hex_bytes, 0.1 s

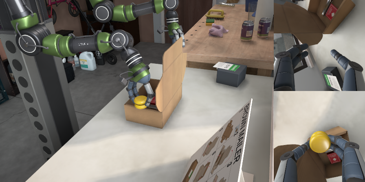R -20 479 777, 2 100 0, -71 2 70, 37, tips 0 -26 145, 12 28 147, -12 27 147. L 171 407 1108, 11 61 -78, -8 79 61, 60, tips 0 39 146, 12 -38 147, -12 -38 147. Base. Camera 607, -4 49 87, 100 8 0

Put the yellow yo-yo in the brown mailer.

7468488867F781B79CD338008008008008008008008008007FE8037FD80080080084D800800800800800800800800800800800800
